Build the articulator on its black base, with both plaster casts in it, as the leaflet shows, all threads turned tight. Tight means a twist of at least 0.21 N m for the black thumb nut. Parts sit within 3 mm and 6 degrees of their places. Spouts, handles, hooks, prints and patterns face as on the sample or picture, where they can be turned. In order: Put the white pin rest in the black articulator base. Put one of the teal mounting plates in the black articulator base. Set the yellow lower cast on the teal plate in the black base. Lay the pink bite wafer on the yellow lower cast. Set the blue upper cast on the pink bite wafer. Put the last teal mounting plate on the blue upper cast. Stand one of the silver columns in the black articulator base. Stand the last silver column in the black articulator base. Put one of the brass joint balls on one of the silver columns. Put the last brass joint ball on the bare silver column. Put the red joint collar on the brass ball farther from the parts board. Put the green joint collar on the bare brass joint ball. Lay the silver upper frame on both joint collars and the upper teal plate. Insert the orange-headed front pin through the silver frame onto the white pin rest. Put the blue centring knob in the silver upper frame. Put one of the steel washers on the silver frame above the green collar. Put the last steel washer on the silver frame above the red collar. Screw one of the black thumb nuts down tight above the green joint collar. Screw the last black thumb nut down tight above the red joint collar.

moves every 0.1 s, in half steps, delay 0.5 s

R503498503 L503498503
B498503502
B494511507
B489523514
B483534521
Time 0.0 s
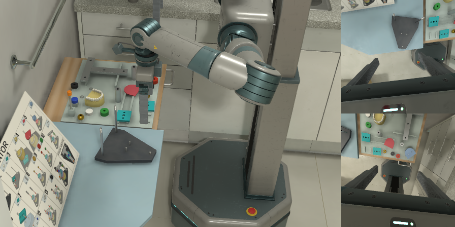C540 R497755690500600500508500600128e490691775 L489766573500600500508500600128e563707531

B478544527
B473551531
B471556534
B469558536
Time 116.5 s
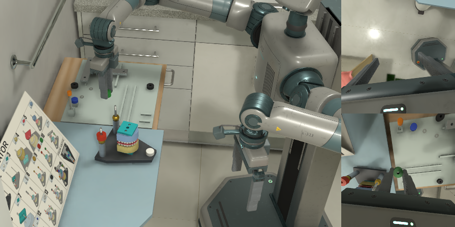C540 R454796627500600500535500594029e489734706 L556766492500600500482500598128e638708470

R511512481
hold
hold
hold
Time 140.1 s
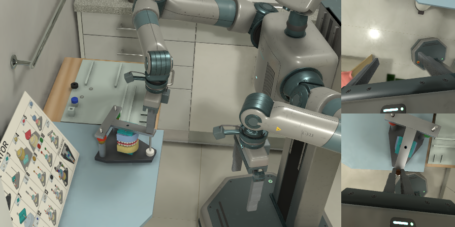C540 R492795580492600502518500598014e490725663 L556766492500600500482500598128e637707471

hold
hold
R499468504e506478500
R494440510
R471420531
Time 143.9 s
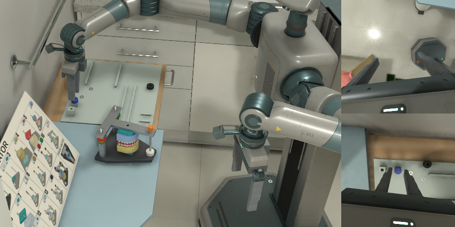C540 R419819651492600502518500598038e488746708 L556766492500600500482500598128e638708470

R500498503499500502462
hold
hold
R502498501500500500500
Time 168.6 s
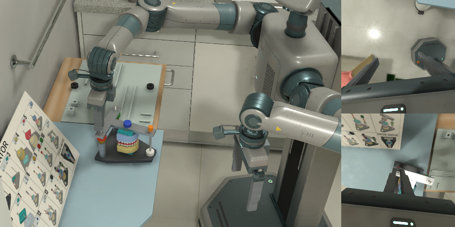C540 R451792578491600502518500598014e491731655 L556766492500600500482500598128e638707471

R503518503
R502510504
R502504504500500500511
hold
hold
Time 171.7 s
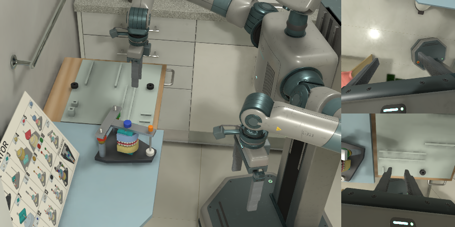C540 R479800651497600500518500598041e498734731 L556766492500600500482500598128e638708470

R523558556e539524541
R514544533
R505526515
hold
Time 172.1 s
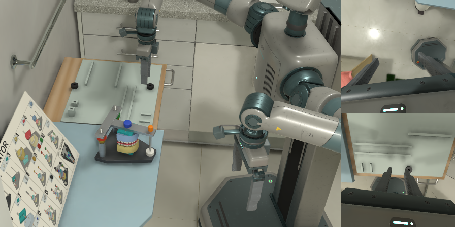C540 R487812670499600500518500598041e509742750 L556766492500600500482500598128e637708470

hold
hold
hold
hold
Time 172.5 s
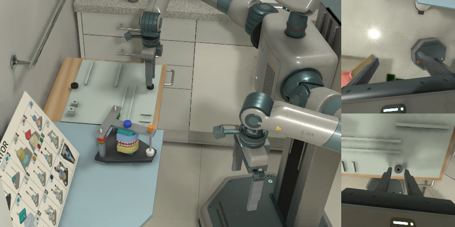C540 R491822680500600500518500598041e517747760 L556766492500600500482500598128e637708471

R501498498
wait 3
R502514501
R502528501500502500500
R502536501
R502532501
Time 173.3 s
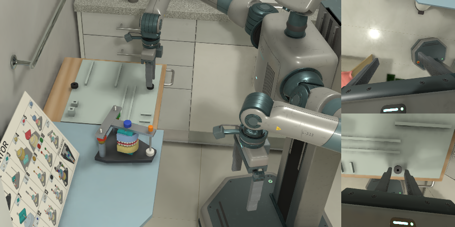C540 R491823680500600500519500598041e517748760 L556766492500600500482500598128e637708471

R502520501
hold
hold
R503498500500500500460
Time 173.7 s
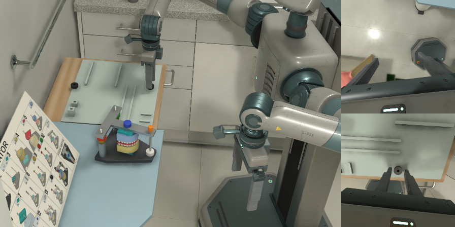C540 R491826680500600500519500598041e517749760 L556766492500600500482500598128e637708471

hold
hold
hold
hold
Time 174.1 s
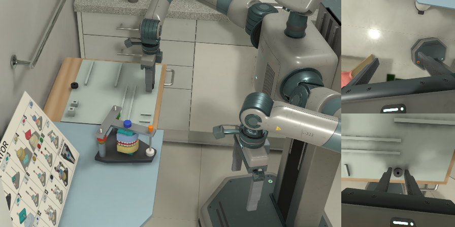C540 R491829680500600500519500598041e517751760 L556766492500600500482500598128e637708471

hold
R498478493
R493458481
R481434452
R470422424
R464418401
R460418390e427450398
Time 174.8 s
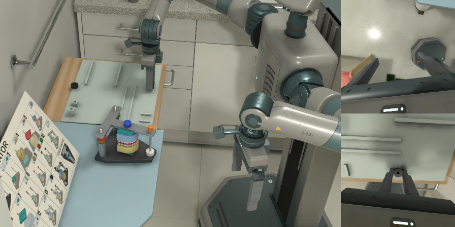C540 R491829680500600500519500598029e517751760 L556766492500600500482500598128e637708471

R458424383e431450393
R455426383e436452385
R457430381e442458383
R457432381e449462381
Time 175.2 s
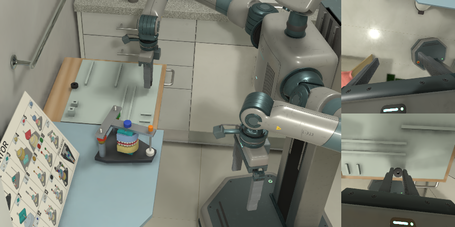C540 R488820673500600500519500598029e512747754 L556766492500600500482500598128e637708471

R455436380e456462379
R455438377
R453442376
R455446377
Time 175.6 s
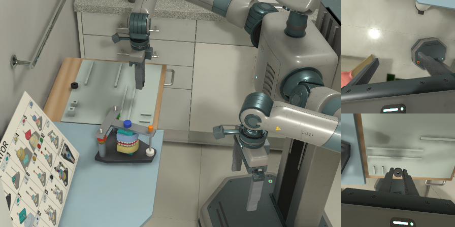C540 R481807654501600500519499598029e500739736 L556766492500600500482500598128e637708470

R457454387
R462466399
R471484426
R480500449
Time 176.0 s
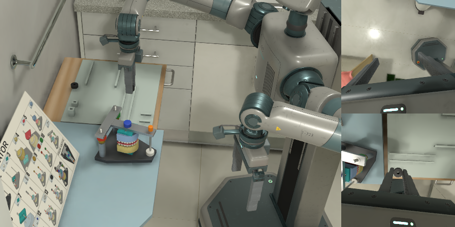C540 R473796633501600500519499598029e492732715 L556766492500600500482500598128e637707470

R490506475
hold
R500500500
hold
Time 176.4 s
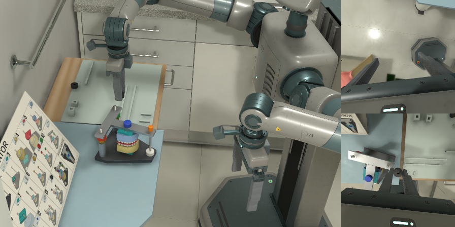C540 R465788613501600501519499598029e488728694 L556767492500600500482500598128e638707470

hold
hold
hold
R502498504
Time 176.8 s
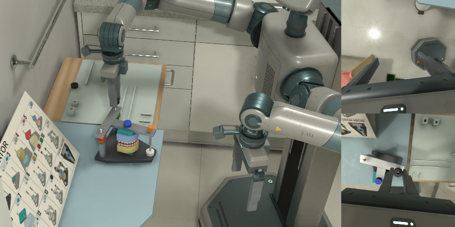C540 R462788606500600500519500598029e487728687 L555766492500600500482500598128e638707470

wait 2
R503500503
R502504504
R502510504
R502514504
R502516501
R502516501
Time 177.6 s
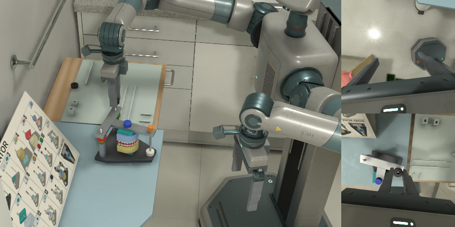C540 R462788606500600500519500598029e487728687 L556766492500600500482500598128e638707470

R502516501
R503516503
hold
hold
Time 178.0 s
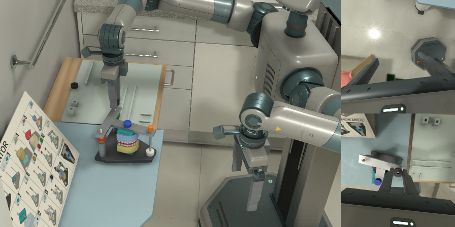C540 R462790606500600500519500598029e487729687 L556766492500600500482500598128e638707470

R503500503
hold
hold
R503500503500546500500e501494496
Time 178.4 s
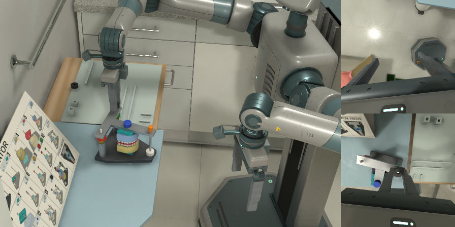C540 R462794606500600500519500598029e487731687 L556766492500600500482500598128e638707470

R503500503500592500500
R503500503500628500500
R503500503500636500500e504482495
R503500503500638500500
R503500503500640500500
R503500503500640500500
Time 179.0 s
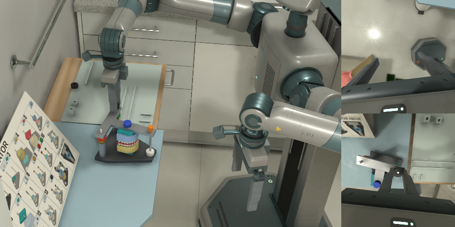C540 R462794606500600500524500597029e487731688 L556766492500600500482500598128e638707470

R503500503500640500500e505478494
R503500503500640500500
R503500503500640500500
R503500503501640498500
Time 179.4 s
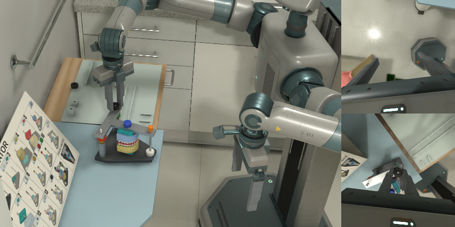C540 R462794606500600500585500553029e488728687 L556766492500600500482500598128e638708471

R503500503501640498500
R503500503500640500500
R503500503500640500500e508474491
R503500503500638500500
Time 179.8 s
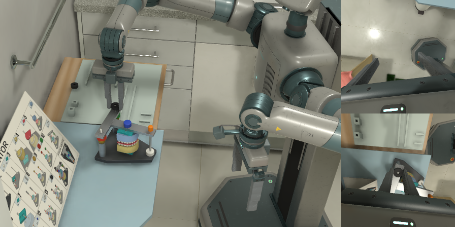C540 R462794606500600500597500474029e489724687 L556766492500600500482500598128e638708471

R502500504500638500500
R502500504500640500500
R502500504500640500500e510470485
R502500504501640498500
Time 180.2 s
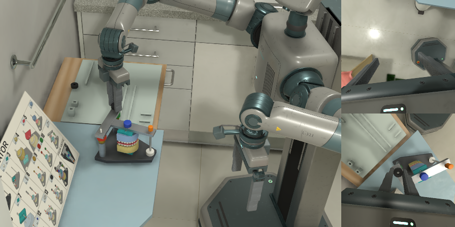C540 R462794606500600500547500412029e489721687 L556766492500600500482500598128e638708471

R503500503501640498500
R503500503500640500500
R503500503500634500500
R502500504500604500500
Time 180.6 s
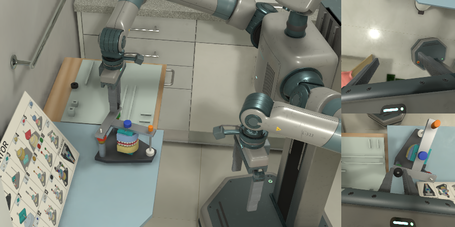C540 R462794606500600500468500405029e491716686 L556766492500600500482500598128e638708471

R502500504501568498510
R502500504501534498507
hold
hold
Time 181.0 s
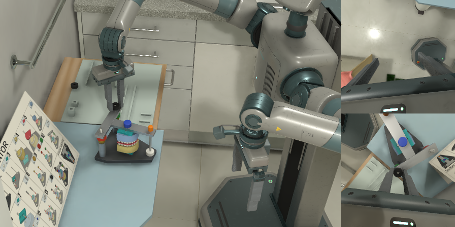C540 R462794606500600500409500459029e493710684 L556766492500600500482500598128e638708471

R502498501499492502500
R502498501499456502500
R502498501500414500500
R503498503500382500500
